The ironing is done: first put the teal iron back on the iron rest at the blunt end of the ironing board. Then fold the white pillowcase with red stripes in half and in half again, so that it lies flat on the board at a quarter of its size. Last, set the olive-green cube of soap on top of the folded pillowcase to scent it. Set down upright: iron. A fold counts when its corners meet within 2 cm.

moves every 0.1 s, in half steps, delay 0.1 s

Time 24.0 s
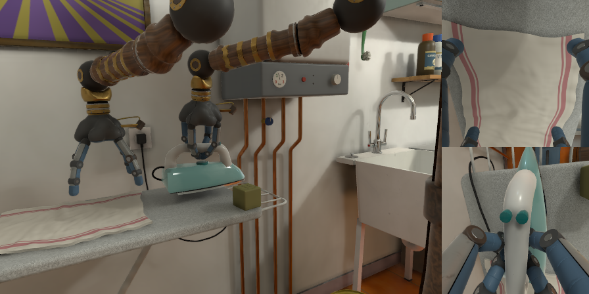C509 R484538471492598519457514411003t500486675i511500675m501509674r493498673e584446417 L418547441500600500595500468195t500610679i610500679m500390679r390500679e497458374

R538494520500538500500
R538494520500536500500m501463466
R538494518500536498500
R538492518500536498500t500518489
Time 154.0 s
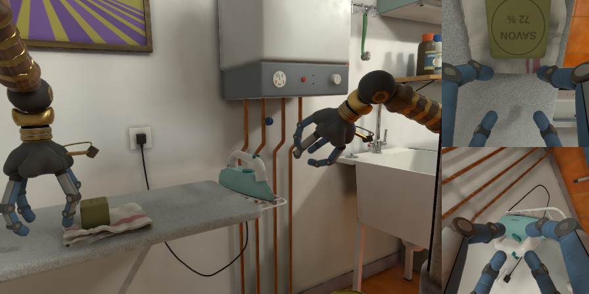C509 R568538467458566562423509437050t500465679i535500679m500535679r465500678e696524439 L399558402500600499595500468094t500557679i557500679m500443678r443500679e438432324

L480444484e503464488
L480444484e503470488
L483454488e503482492
L489470491e503486494
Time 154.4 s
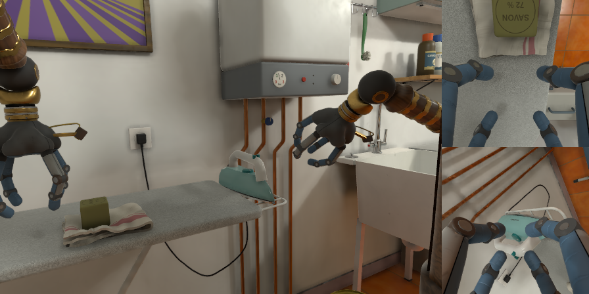C509 R568538467458566562423509437050t500465679i535500679m500535679r465500678e696524439 L394546399500600500595500468094t500557679i558500679m500443678r443500679e439424321

L494484495e500496500
Le500498502
hold
hold
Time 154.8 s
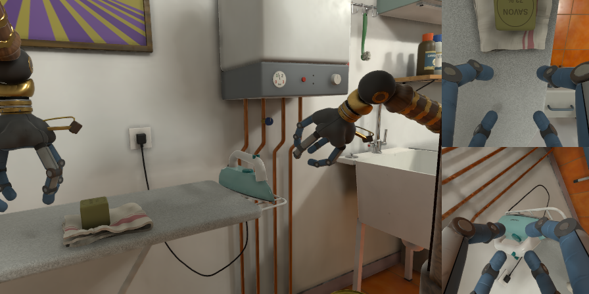C509 R568538467458566562423509437050t500465679i535500679m500535679r465500678e696524439 L393544398500600500595500468094t500557679i558500679m500443678r443500679e439422320

L519496506500512500500
L537498514500526500500
L544498521500532500500
L548496523500536500500e497496508
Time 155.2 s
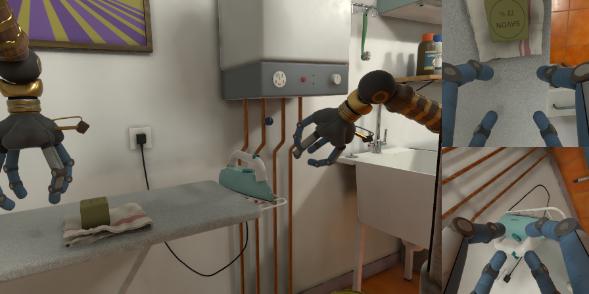C509 R568538467458566562423509437050t500465679i535500679m500535679r465500678e696525439 L397544400500600499590500456094t500557679i558500679m500443678r443500679e439421320

L550496523500538500500e497490510
L552498524500536500500e497496508
L552498524500536498500e497498508
L550498523500536498500e494498515
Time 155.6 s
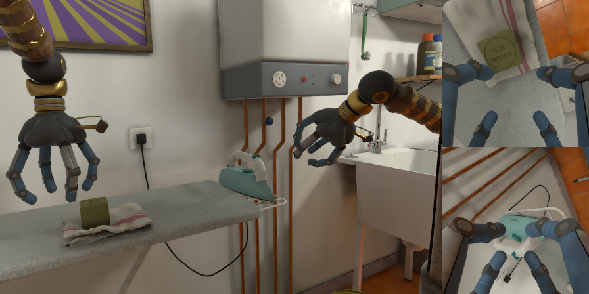C509 R568538467458566562423509437050t500465679i535500679m500535679r465500678e696525439 L408544406500600499574500433094t500557679i558500679m500443678r443500679e439420321

Re496504498 L550500521500538500500e495496514
L550498523500536500500e497494512
Re494508497 L546498521500532498500e497498514
L537494516500526498500
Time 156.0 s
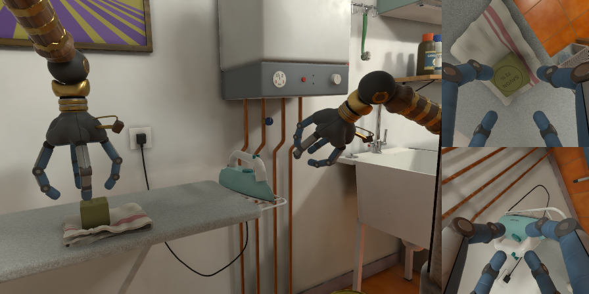C509 R568538467458566562423509437050t500465679i535500679m500535679r465500678e695526438 L418544411500600500553500415094t500557679i558500679m500443678r443500679e438418324

L521496508500514500500
hold
hold
hold
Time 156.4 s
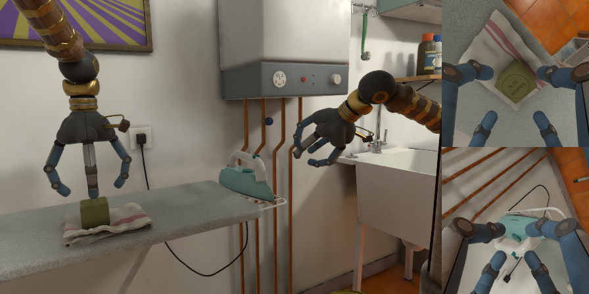C509 R568538467458566562423509437050t500465679i535500679m500535679r465500678e695525438 L422544412500600499545499410094t500557679i558500679m500443678r443500679e437418326

L502498498
L502500498
L502514500
L500528500
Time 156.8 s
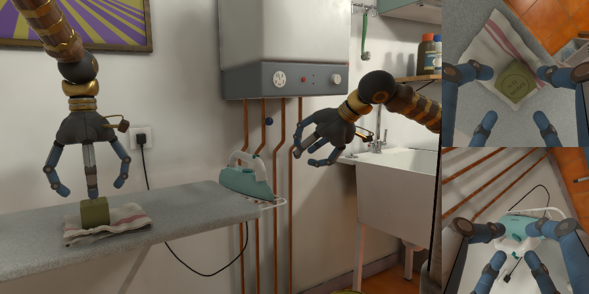C509 R568538467458566562423509437050t500465679i535500679m500535679r465500678e695525438 L422544412500600500545499411094t500557679i558500679m500443678r443500679e437418326

L500538500
L500540498
L502538498e497528512
L502532498e497518512
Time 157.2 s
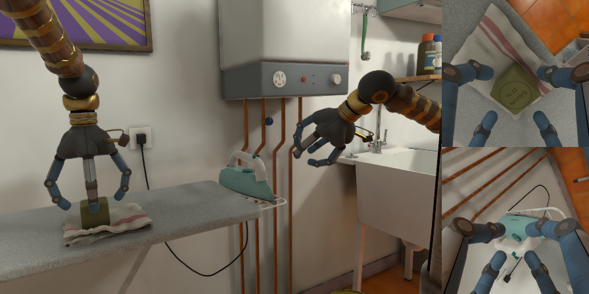C509 R568538467458566562423509437050t500465679i535500679m500535679r465500678e695525438 L421553412501600499545499411094t500557679i558500679m500443678r443500679e437424327

L502528498
L504526498
L504514500
hold
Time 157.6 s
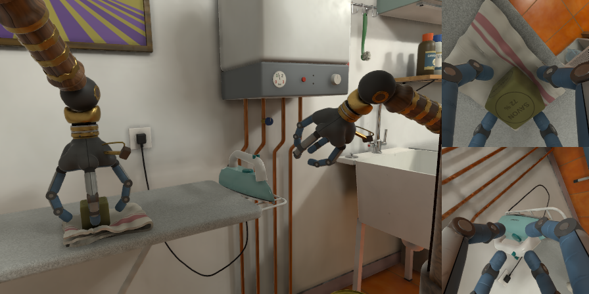C509 R568538467458566562423509437050t500465679i535500679m500535679r465500678e695525438 L421560412501600499545499411094t500557679i558500679m500443678r443500679e436429329

hold
Lt500497500i498500500m500502500r503500500
Lt500491500i492500500m500508500r508500500
Lt500487500i488500500m500511500r512500500
Lt500487500i488500500m500511500r512500500
Lt500487500i488500500m500511500r512500500
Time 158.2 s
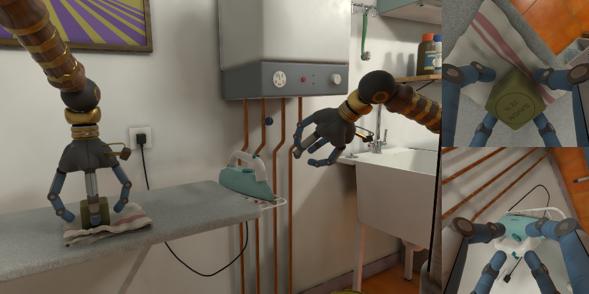C509 R568538467458566562423509437050t500465679i535500679m500535679r465500678e695525438 L421560412500600500545499411080t500549679i551500679m500450679r449500679e436429329

Lt500488500i488500500m500511500r512500500
Lt500499500i488500500m500511500r511500500
Lt500498499i498500499m500502499r502500499
Lt500492496i492500496m500508496r507500496
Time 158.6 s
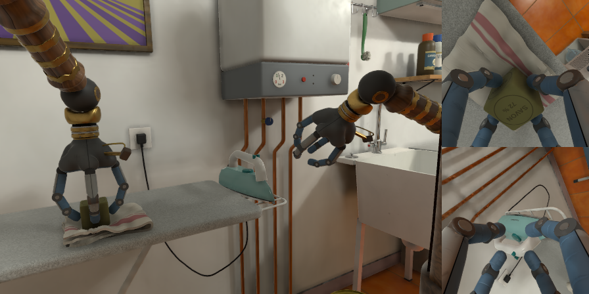C509 R568538467458566562423509437050t500465679i535500679m500535679r465500678e695525438 L421560412500600500545499411059t500538680i540500680m500460680r462500680e436429329

Lt500487494i486500492m500514493r514499492
Lt500487494i484500493m500515493r515499493
Lr514500494
Li485500494
hold
Lt500489496
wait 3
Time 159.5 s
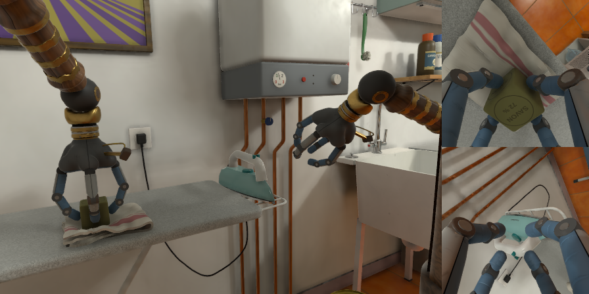C509 R568538467458566562423509437050t500465679i535500679m500535679r465500678e695525438 L421560412500600499545499411057t500537678i539500678m500461678r463500678e436429329

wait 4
L502482500
L502468498
L501462494
L501464488
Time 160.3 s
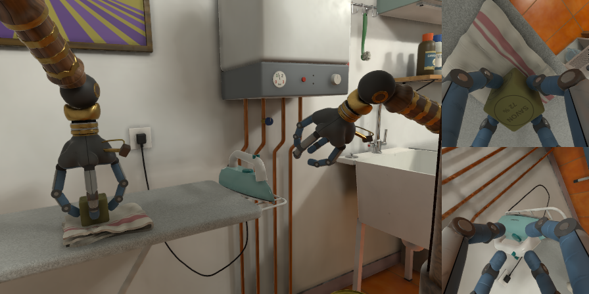C509 R568538467458566562423509437050t500465679i535500679m500535679r465500678e695525438 L421557412500600500545500411057t500537678i539500678m500461678r463500678e437427328

L497476476
L492490465
L490498463e509496475
L492502465e506496483
